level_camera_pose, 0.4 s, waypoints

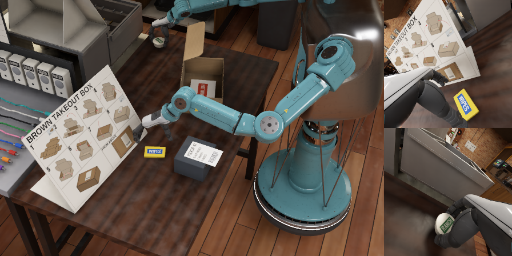R -127 1270 1822, -8 99 -12, -83 0 55, 48, tips 15 13 124, 21 76 125, 4 76 125. L -110 1220 1171, 0 100 0, 100 0 0, 96, tips 16 9 124, 21 -102 125, 4 -103 125. Base. Camera 2078, 1 71 71, 100 -2 0
R468818705492599488417500555048t500500500i500500500m500500500 L472805543500600500600500500096t500500500i500500500m500500500 B500500500

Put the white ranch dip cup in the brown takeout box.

R471799705492599488416500554032t501512499i500490499m500494499 L472805543501600500600499500096i500499500m500499500
